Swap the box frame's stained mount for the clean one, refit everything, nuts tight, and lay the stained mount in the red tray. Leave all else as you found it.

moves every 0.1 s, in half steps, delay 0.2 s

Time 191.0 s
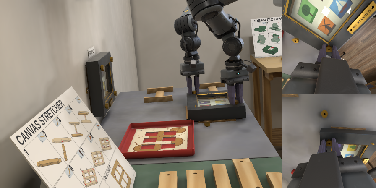C512 R547598691500600500599500483021e579485742 L580598632500600500600500503021e547497575

R502500501500612500500 L502500501500614500500
R502500501500612500500 L504500501500614500500
R502500501500614500500e508514502 L504500501500612500500e498464525
R502500501500614500500 L504500501500612500500
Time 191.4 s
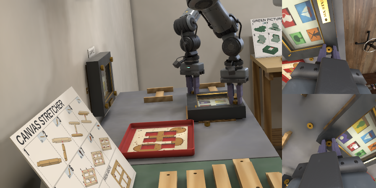C512 R547598691500600500561500421021e582490744 L580598632500600500575500434021e546489580

R503500499500612500500 L504500501500612500500e501478517
R503500499500612500500 L504500499500612500500e501486511
R503502499500612500500 L504500499500614500500e500500500
R503502499500614500500 L504500499500614500500e499500497
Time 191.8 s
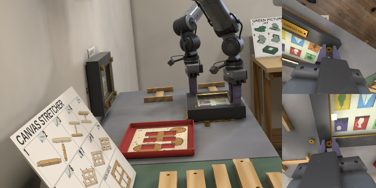C512 R547598691500600500480500402021e584493744 L580598633500600500500500400021e546484584

R503502499500614500500 L504500499500612500500e500500500
R503502499499612502500 L504500499500612500500e499502497
R503502499499612502500 L503500499501614498500e501504498
R503502499498612499500 L503500497500614500500e499504496
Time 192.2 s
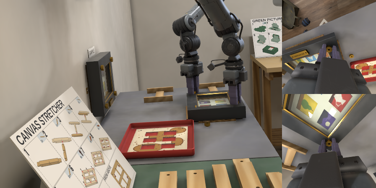C512 R547598692500600500412500452021e586497745 L580598633500600500425500434021e546484584

R503502499498612499500 L503500497500612500500e501504498
R501502498500614500500 L503500497500612500500e500500500
R501502498500614500500 L503500497500614500500e501504498
R501502498500612500500 L503500499500614500500e501500503
